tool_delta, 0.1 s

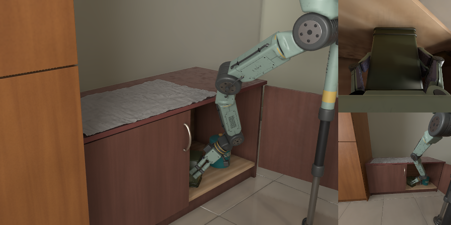R 123 827 1651, -65 74 18, -26 0 -97, 100. Camera 983, 0 32 95, 100 0 0

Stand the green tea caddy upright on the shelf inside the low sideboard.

R501500501499500501520
